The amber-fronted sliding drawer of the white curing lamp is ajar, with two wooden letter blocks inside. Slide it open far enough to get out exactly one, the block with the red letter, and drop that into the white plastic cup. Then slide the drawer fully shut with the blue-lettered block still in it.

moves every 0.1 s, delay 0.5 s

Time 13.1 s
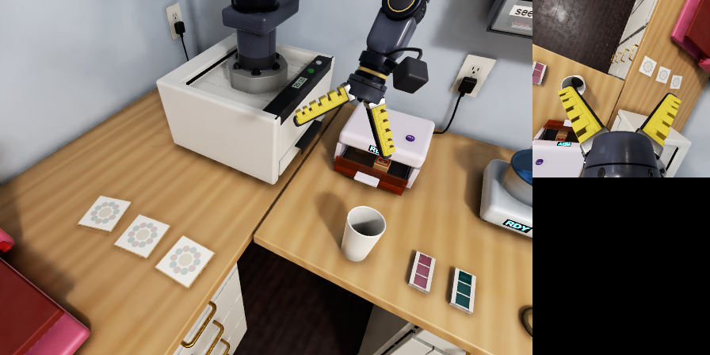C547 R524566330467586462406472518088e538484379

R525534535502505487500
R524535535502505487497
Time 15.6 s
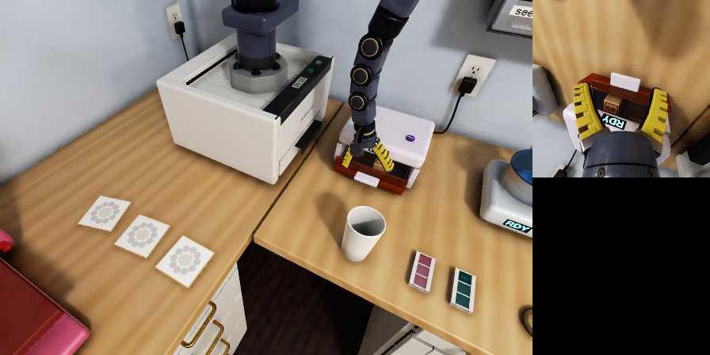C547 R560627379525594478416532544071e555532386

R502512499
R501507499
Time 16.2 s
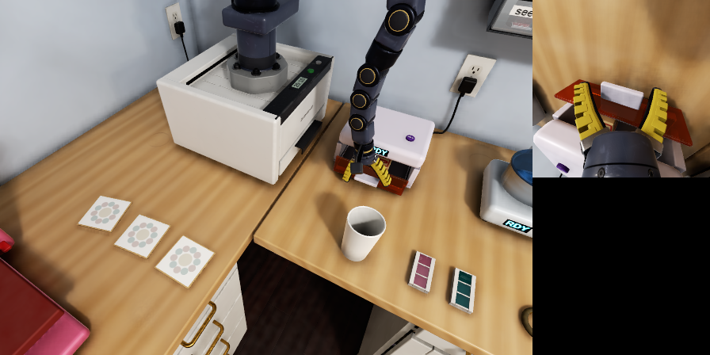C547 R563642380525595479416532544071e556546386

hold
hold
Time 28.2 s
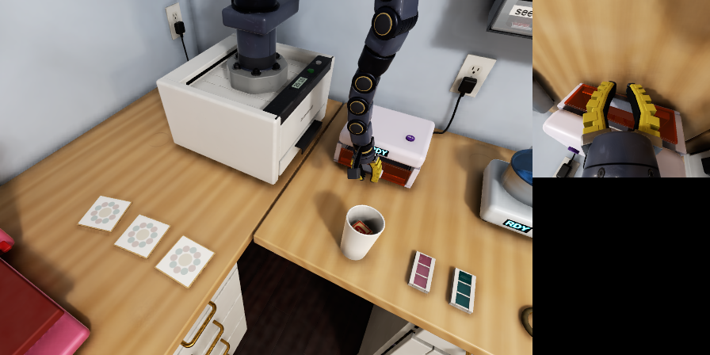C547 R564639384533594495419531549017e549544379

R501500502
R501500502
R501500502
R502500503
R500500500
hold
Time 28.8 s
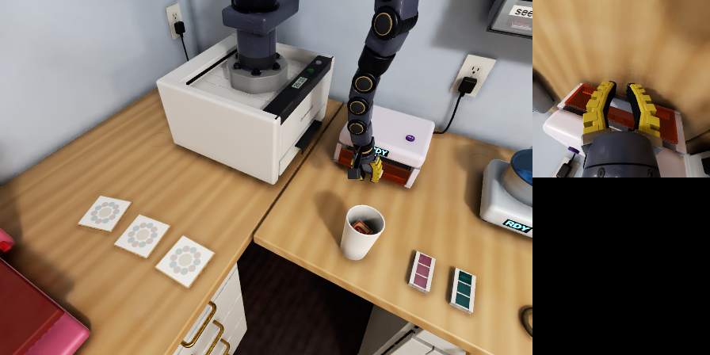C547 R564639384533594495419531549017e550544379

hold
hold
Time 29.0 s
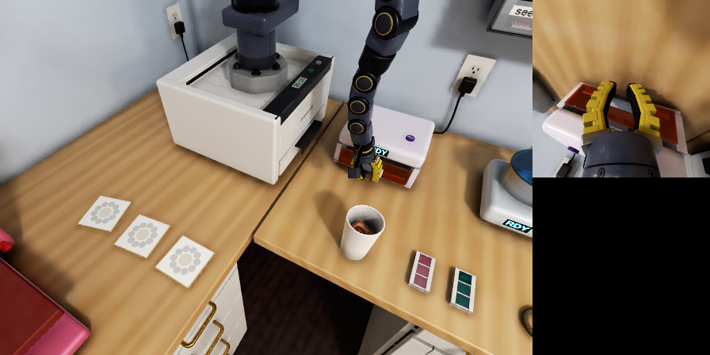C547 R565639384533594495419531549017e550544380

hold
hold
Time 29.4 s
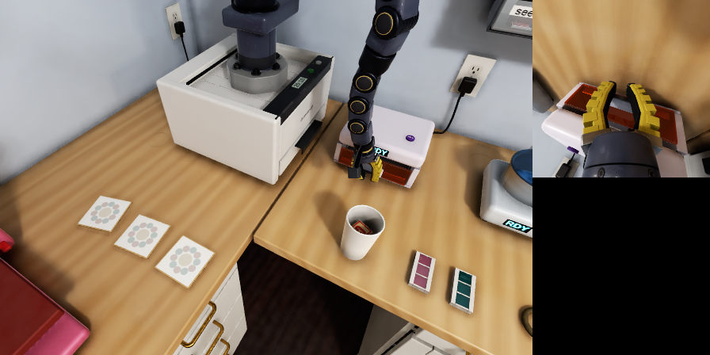C547 R565639384533594495419531549017e550544380

R495484491499500501500
R494475488498500501536
R495466489497500502500
R496461494496500504540
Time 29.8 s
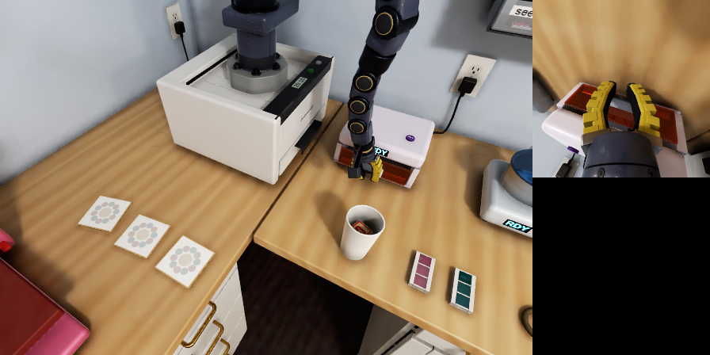C547 R564638383533594495419531549017e550543379

R498462495495500504530
R498468496496500504522
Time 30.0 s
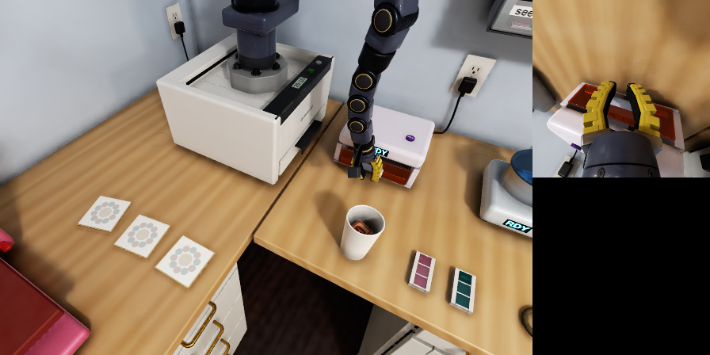C547 R563636382532594495418531549017e548540378

R498479498497500503500
R500487497
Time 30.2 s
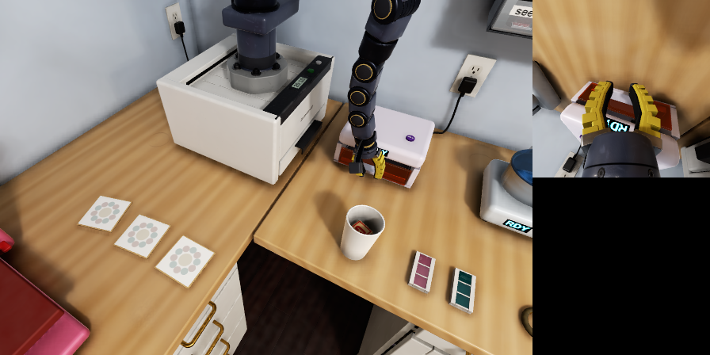C547 R562628380531595492418531548049e546533376

R500494499
hold
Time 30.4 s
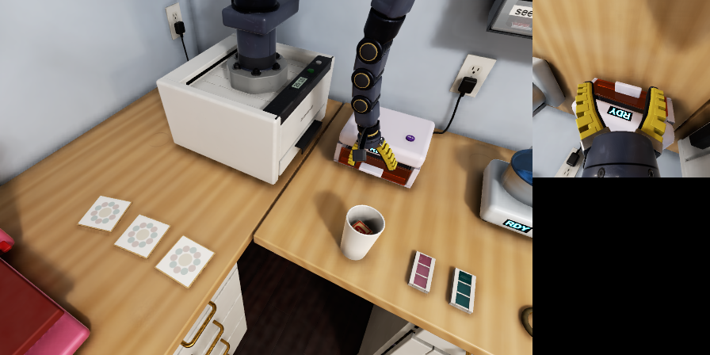C547 R562620378528595489417530547078e548524379

hold
hold
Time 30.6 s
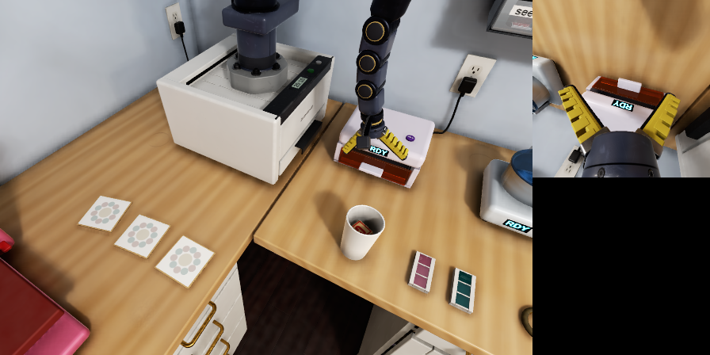C547 R561615378526596486416530546088e549518381

hold
hold
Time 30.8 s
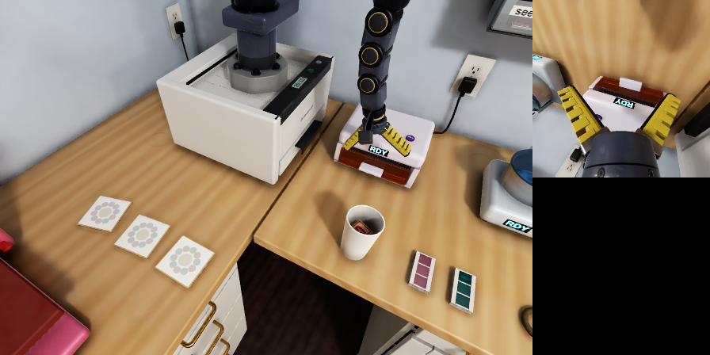C547 R561613378526596486416530546088e549517381

hold
hold
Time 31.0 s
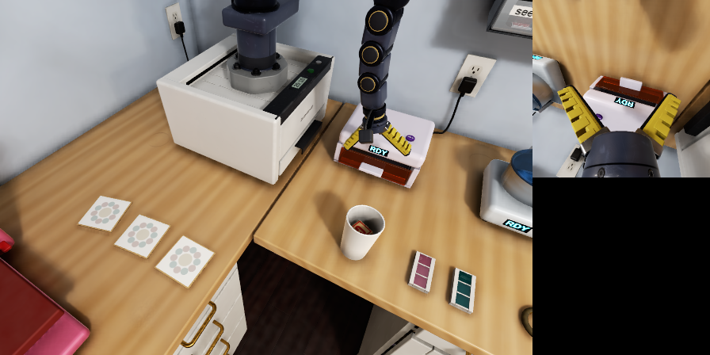C547 R561613378526596486416529546088e549517381

hold
hold
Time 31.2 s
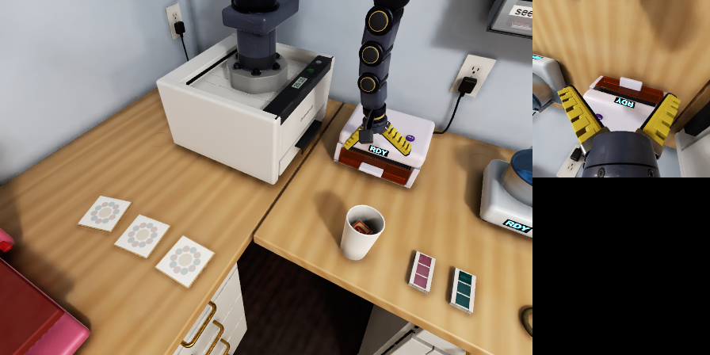C547 R561613378526596486416529546088e549517381

hold
hold
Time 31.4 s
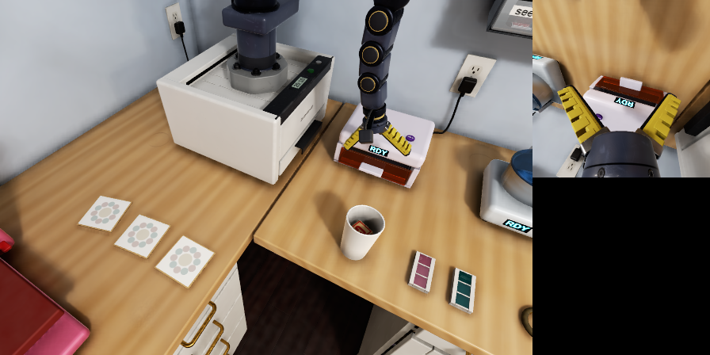C547 R561613378526596486416529546088e549517381

hold
hold
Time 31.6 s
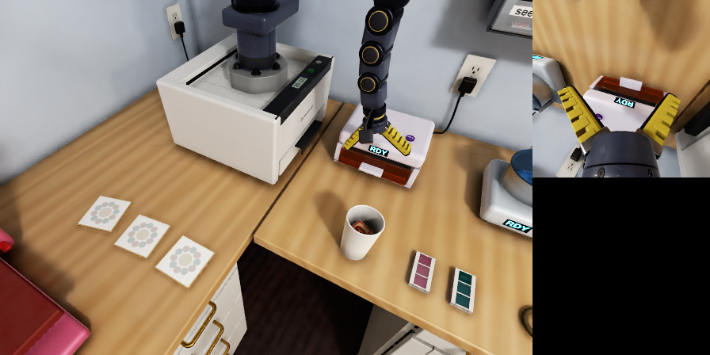C547 R561613378526596486416529546088e549517381

done
